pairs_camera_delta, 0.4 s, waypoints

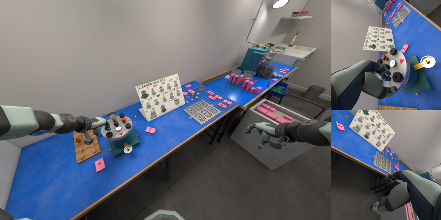R 394 128 489, 1 74 67, -9 -67 74, 65, tips 13 1 105, 20 78 106, 6 78 106, -8 34 56. L -314 111 561, -13 69 72, -41 62 -67, 29, tips 12 -17 104, 20 -59 105, 5 -59 105, -9 -34 56. Base. Camera 1501, 0 -74 -67

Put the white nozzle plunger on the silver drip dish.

R: position x=+1 y=+0 z=+1 grip=+1 thumb thumb_x=+0 thumb_y=+0 thumb_z=+0 index index_x=+0 index_y=+0 index_z=+0 middle middle_x=+0 middle_y=+0 middle_z=+0 ring ring_x=+0 ring_y=+0 ring_z=-1 | L: position x=-88 y=-26 z=+7 rotation rx=-0.5 ry=-20.0 rz=-22.6 grip=-7 thumb thumb_x=+0 thumb_y=-4 thumb_z=+0 index index_x=+0 index_y=+3 index_z=+0 middle middle_x=+0 middle_y=+2 middle_z=+0 ring ring_x=+0 ring_y=+0 ring_z=-1 | base forward=+0 left=+0 turn_left=+0.0
